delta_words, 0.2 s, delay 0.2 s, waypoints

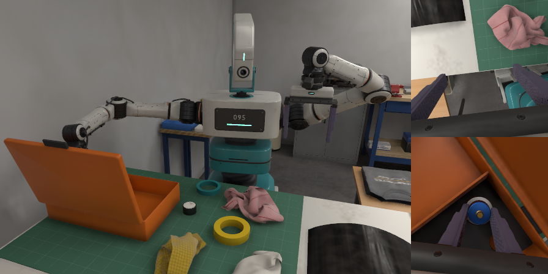R -426 583 907, 11 97 -22, -90 0 -43, 41. L 336 348 948, 0 100 0, -95 0 32, 126. Base. Camera 629, 0 34 94, 100 1 0

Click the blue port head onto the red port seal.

R left 1 down 5 away 3 tipaway 0 close 10 L left 1 tipaway 0 B500500500
